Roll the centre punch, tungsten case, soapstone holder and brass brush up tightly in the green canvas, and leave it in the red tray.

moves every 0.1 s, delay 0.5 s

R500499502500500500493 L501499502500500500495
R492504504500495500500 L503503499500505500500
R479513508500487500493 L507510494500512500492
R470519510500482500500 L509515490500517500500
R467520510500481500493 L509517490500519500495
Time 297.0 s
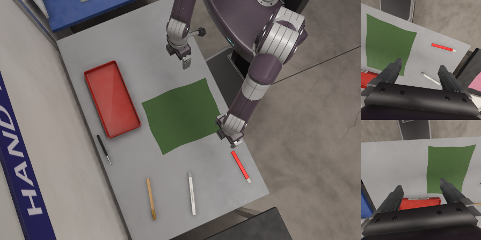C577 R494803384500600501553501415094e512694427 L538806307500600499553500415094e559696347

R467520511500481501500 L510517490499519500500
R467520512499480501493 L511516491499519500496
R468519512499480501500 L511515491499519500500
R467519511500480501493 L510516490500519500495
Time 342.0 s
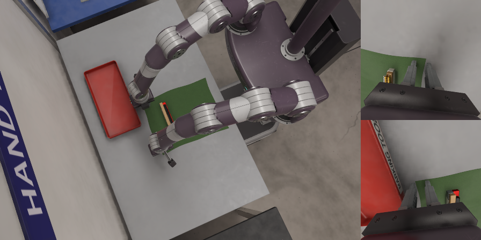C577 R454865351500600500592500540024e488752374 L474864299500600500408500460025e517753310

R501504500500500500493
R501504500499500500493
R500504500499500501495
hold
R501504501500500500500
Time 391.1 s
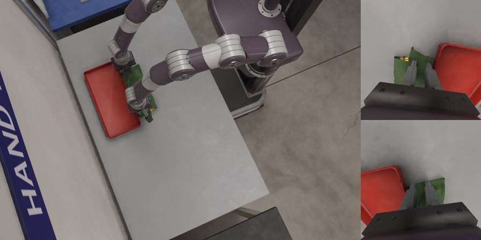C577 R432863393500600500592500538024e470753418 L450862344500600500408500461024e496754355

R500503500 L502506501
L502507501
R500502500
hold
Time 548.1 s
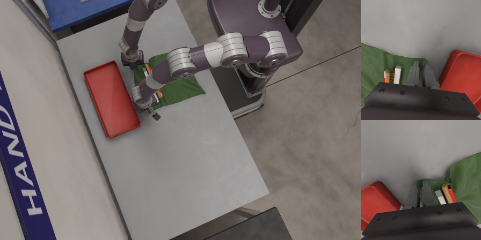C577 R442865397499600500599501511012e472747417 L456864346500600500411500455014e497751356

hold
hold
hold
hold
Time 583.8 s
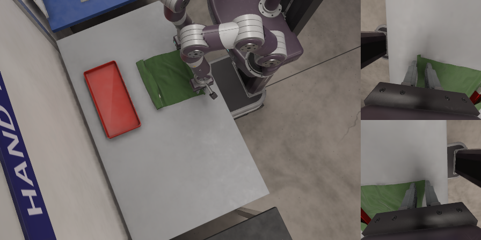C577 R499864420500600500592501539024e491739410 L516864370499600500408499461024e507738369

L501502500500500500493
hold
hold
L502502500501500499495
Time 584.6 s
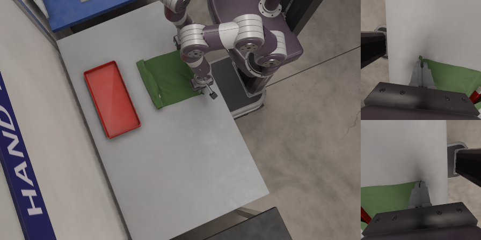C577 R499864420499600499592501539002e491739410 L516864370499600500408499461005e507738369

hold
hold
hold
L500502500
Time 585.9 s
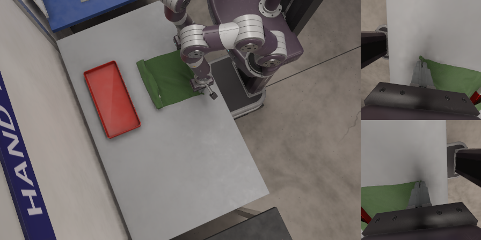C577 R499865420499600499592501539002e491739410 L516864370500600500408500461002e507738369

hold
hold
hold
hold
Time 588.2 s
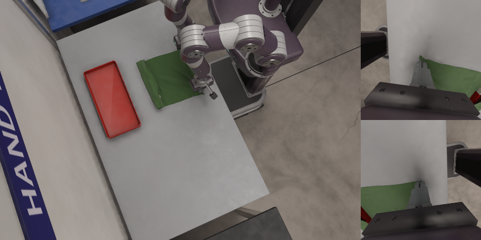C577 R499865420499600499592501539002e491739410 L516864370500600500408500461002e507738369

hold
hold
hold
hold
hold
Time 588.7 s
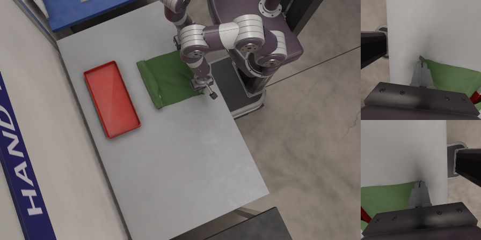C577 R500864420499600499592501539002e491739410 L516864370500600500408500461002e507738369

hold
hold
hold
hold
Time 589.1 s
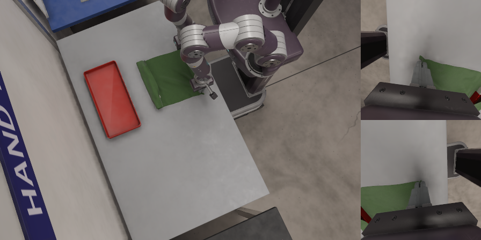C577 R499864420499600499592501539002e491739410 L516864370500600500408500461002e507738369

hold
hold
hold
hold
hold
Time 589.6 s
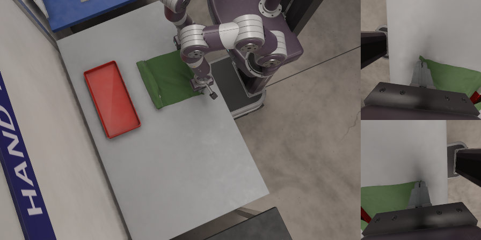C577 R499865420499600499592501539002e491739410 L516864370500600500408500461002e507738369

hold
hold
hold
hold
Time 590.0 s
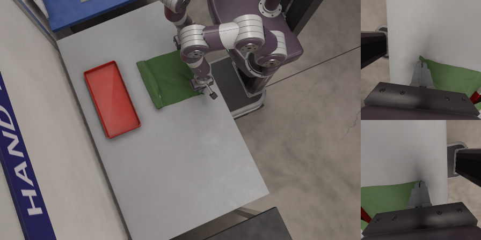C577 R499864420499600499592501539002e491739410 L516864370500600500408500461002e507738369

hold
hold
hold
hold
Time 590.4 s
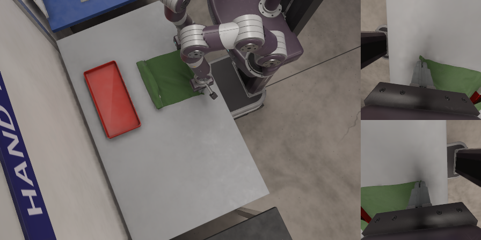C577 R499864420499600499592501539002e491739410 L516864370500600500408500461002e507738369

hold
hold
hold
hold
hold
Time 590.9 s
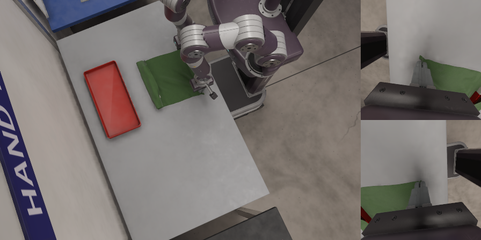C577 R499865420499600499592501539002e491739410 L516864370500600500408500461002e507738369

hold
hold
hold
hold
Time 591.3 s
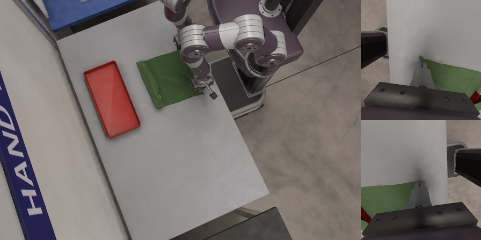C577 R499864420499600499592501539002e491739410 L516864370500600500408500461002e507738369

hold
hold
hold
hold
hold
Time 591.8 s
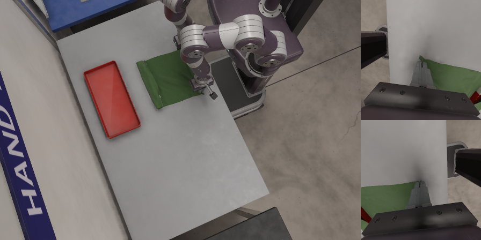C577 R499864420499600499592501539002e491739410 L516864370500600500408500461002e507738369

hold
hold
hold
hold
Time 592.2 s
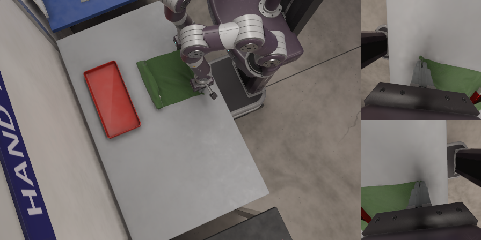C577 R499864420499600499592501539002e491739410 L516864370500600500408500461002e507738369

hold
hold
hold
hold
hold
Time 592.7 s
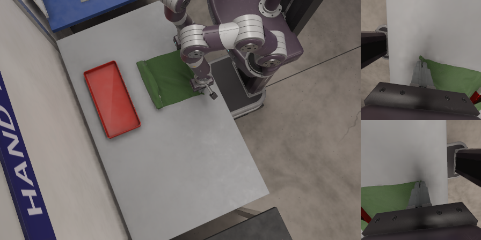C577 R499865420499600499592501539002e491739410 L516864370500600500408500461002e507738369

hold
hold
hold
hold
hold
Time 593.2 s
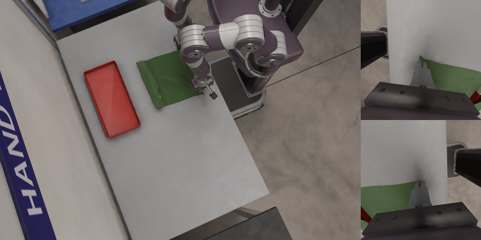C577 R499865420499600499592501539002e491739410 L516864370500600500408500461002e507738369

hold
hold
hold
hold
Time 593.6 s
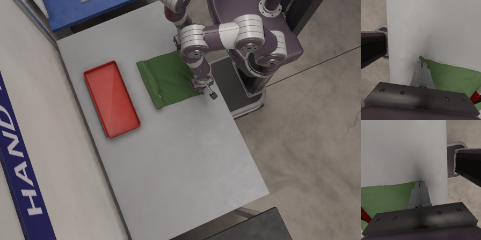C577 R499864420499600499592501539002e491739410 L516864370500600500408500461002e507738369

R497493499 L498494500
R493483498 L496485499
R489470496 L492475497
R486463495 L489468495
R484457494501500500500 L485462494
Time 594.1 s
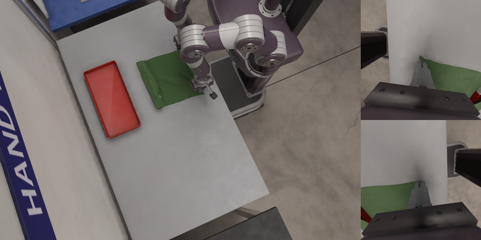C577 R499864420499600499592501539002e491739410 L516864370500600500408500461002e507738369

R481455493 L482458493
R477456492 L478458492
R472459490 L475460490
R468463488 L470463489
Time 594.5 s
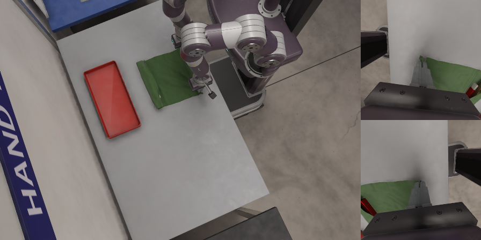C577 R496858419499600499592501539002e491732413 L514859369500600501408500461002e509732368

R465466487e499479512 L467466487e509486497
R462471485 L464471485
R459477484 L461476484
R456483483 L458482483
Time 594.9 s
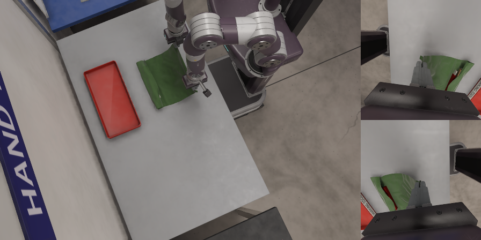C577 R490843416499600499592501539002e494714421 L508844367499600500408499461002e515716367

R455487483 L457487483
R455493482 L457493483
R455500482 L456499482
R455507482 L456506482
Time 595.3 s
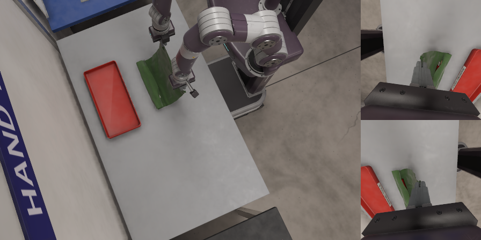C577 R474827410500600499592501539002e495705427 L494828361500600501408500461002e520707365

R456513483 L457512483
R458520484499500502500 L460519484
R461526485499500503500 L463525485
R465533486498500504500 L467531486499500502500
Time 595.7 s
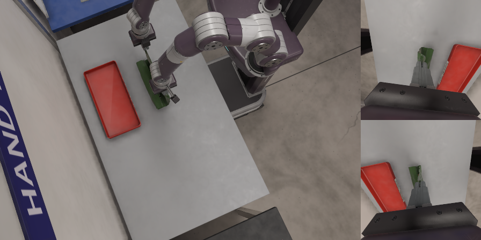C577 R456821402500600499592500539002e489708427 L476823353501600501408501461002e516709361

R469537488498500506500 L470535488498500504500
R474541490497500509500 L475540490497500507500
R478542491495500511500 L479541492496500509500
R482536493495500511500 L483534493496500510500
